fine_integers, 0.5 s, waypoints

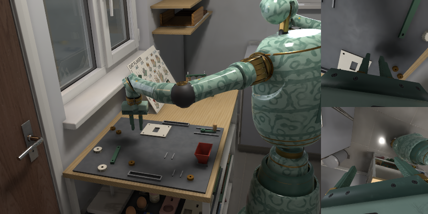R 323 -463 209, 1 0 -100, -86 50 0, 110. L 456 551 79, -1 -1 -100, 76 65 -1, 26. Base. Camera -572 1306 772, 68 -60 -43, -68 -74 -5
32342,-46325,20875,-15599,27182,6,11000,45632,55061,7926,-13058,-28494,143,2599,0,0,0

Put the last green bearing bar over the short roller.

32349,-46347,20862,-15599,27185,3,11000,43068,69021,6339,-13044,-28493,71,2599,2,-3,0
